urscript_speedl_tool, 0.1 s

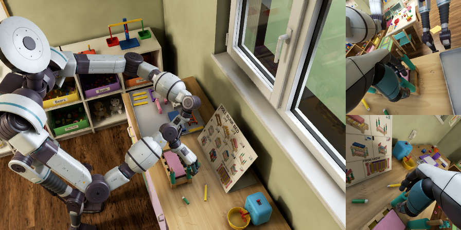R 19 1429 1007, 1 100 0, 71 0 -71, 35, tips 21 30 153, 34 86 155, 9 86 155. L -55 1430 1219, 0 100 -2, 74 1 67, 36, tips 22 -30 153, 34 -85 154, 9 -86 154. Base. Camera 1564, -3 71 70, 100 5 0

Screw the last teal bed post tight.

speedl(in_tool([0.000, 0.000, 0.000, 0.00, 0.00, -0.35]), a=5) # right
rq_move(177) # right
set_thumb([0.000, 0.000, 0.000]) # right
set_index([0.000, 0.000, 0.000]) # right
set_middle([0.000, 0.000, 0.000]) # right
speedl(in_tool([-0.004, 0.014, 0.003, 0.00, 0.00, -0.35]), a=5) # left
rq_move(178) # left
set_thumb([0.000, 0.000, 0.000]) # left
set_index([0.000, 0.000, 0.000]) # left
set_middle([0.000, 0.000, 0.000]) # left
set_base([0.000, 0.000, 0.00])
